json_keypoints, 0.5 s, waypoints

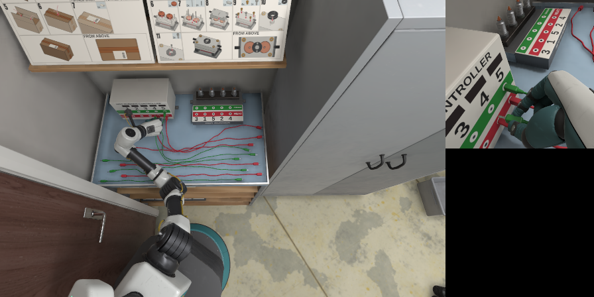R 498 -561 993, 53 -44 -72, -73 -68 -12, 0, tips 16 38 124, 16 58 125, 7 44 63, -10 41 57, -22 41 51. Base. Camera -114 -293 2094, 20 -28 -94, -83 -56 -1
{"arm": {"points": [434.1, -507.7, 1079.9, 504.9, -554.0, 994.1, 490.4, -567.6, 991.8], "thumb": [15.8, 38.2, 123.8], "index": [16.0, 57.9, 125.3], "middle": [6.7, 44.3, 63.3], "ring": [-9.7, 41.1, 56.6], "little": [-21.7, 41.2, 51.0]}, "base": [0.0, 0.0, 0.000]}

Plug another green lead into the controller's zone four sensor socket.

{"arm": {"points": [436.3, -503.7, 1079.2, 504.3, -556.9, 995.2, 488.8, -569.4, 993.0], "thumb": [20.2, 64.3, 111.8], "index": [21.2, 31.5, 111.7], "middle": [6.7, 45.1, 62.8], "ring": [-10.6, 43.6, 55.2], "little": [-21.6, 41.9, 50.4]}}
